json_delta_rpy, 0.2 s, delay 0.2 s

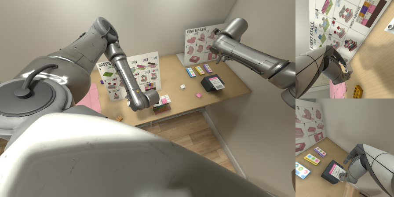R 784 -192 270, 0 0 -100, 67 -74 0, 21, tips 14 25 134, 17 77 136, 7 47 80, -11 43 71. L 345 263 105, -40 40 -82, -71 -71 0, 14, tips 15 -29 133, 18 -70 136, 7 -49 67, -11 -47 60. Base. Head 24 61. Camera 117 26 721, 44 20 -88, 41 -91 0

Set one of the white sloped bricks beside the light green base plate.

{"left": {"position": {"x": -1.1, "y": -1.8, "z": -17.2}, "grip": 0.00}}
